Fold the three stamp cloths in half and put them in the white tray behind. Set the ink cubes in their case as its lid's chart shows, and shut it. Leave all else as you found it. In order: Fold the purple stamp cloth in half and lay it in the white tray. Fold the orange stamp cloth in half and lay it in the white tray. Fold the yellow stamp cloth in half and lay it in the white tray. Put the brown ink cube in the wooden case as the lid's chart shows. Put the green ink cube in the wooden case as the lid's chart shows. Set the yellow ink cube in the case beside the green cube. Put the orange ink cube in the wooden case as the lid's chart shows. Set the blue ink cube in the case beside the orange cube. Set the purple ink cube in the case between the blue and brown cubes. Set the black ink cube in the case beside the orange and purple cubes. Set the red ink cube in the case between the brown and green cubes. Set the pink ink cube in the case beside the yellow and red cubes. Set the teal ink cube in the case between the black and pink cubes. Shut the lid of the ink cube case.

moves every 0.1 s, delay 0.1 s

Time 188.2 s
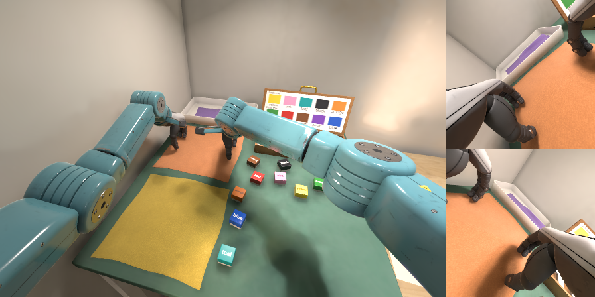C540 R507611377500600501515499599052t515513625i521580625m504580625e553557298 L462611390501600500481500402052t515486624i521420625m504420625e443567296 E500540

R500504500 L500504500
L500502500
R500502500
hold
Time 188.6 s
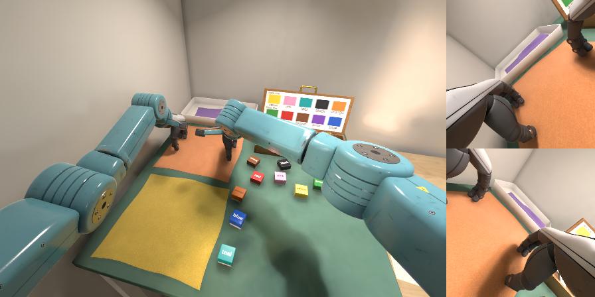C540 R507612377500600501515499599052t515513624i521580625m504580625e553558298 L462613390500600500481501402052t515486624i521420625m504420625e443567296 E500540

Lm500500501
Rt500503500i500497500m500497500 Lt500497500i500503500m500502500
Rt500505500i500495500m500495500 Lt500494500i500505500m500505500
Ri500495500m500495500 Lt500495500
Rt500505500i500495500m500495500 Lt500495500i500505500
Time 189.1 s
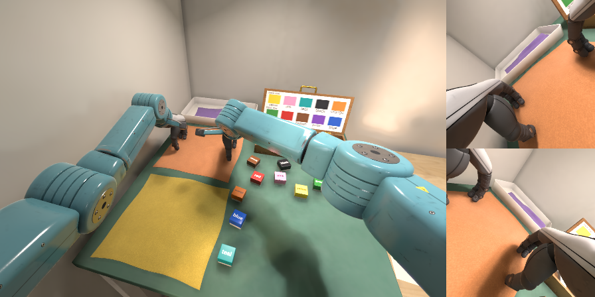C540 R507612377500600501515499599049t515514625i521578625m504578625e553558298 L463613390501600501481501402048t515484624i521422625m504420625e443567296 E500540

Rt500505500i500495500m500495500 Li500505500m500505500
Ri500495500m500495500 Lt500496500i500505500
Rt500501500i500495500m500495500 Lt500496500i500505500m500504500
Ri500495500m500495500 Lt500495500i500505500m500505500
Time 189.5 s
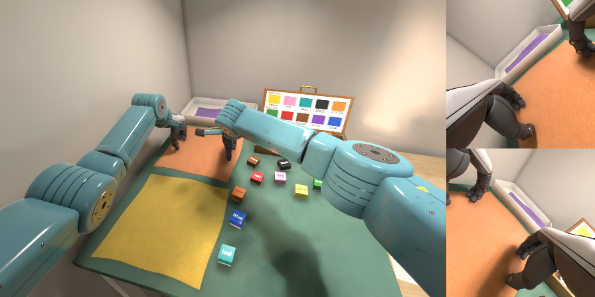C540 R507612377500600501515499599041t515515625i521571625m505571625e553558298 L463612390501600500481500402040t515482624i521428625m504426625e443567296 E500540

Ri500495500m500495500 Li500505500
Ri500495500m500495500 Lt500495500i500505500m500505500
Ri500495500m500495500 Lt500494500i500505500m500505500
Ri500495500m500495500 Lt500494500i500506500m500505500
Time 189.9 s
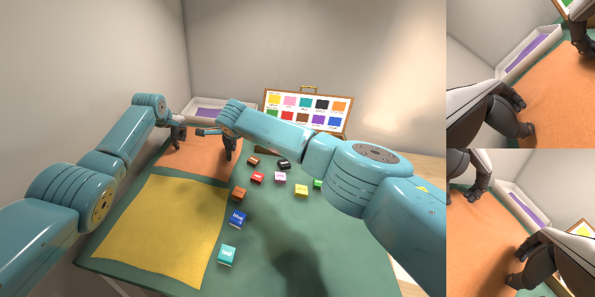C540 R507612377500600501515499599035t515514625i521564626m505564625e553558298 L463612390501600500481500402033t515480625i521433626m504431625e443567296 E500540

Ri500494500m500495500 Lt500493500i500506500m500505500
Ri500494500m500495500 Lt500492499i500506499m500505500
Ri500494500m500495500 Lt500492499i500507499m500505500
Ri500494500m500494500 Lt500497499i500506500m500505500
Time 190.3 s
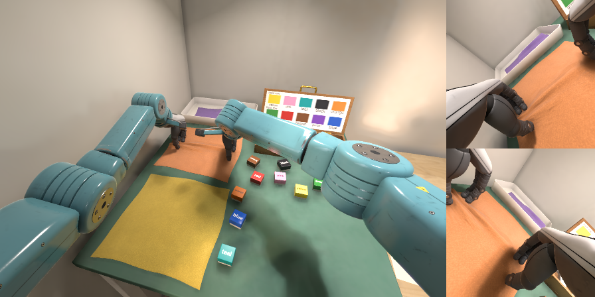C540 R507612377500600501515499599029t515514625i521558626m505558626e553558298 L463612390501600500481500402022t515476625i521440625m504438625e443567296 E500540

Ri500494500m500494500 Lm500505500
Ri500493499m500494499 Li500506500m500505500
Ri500493498m500498499 Li500507499m500505500
Rt501518497i499491496m500495497 Li500507499m500505500
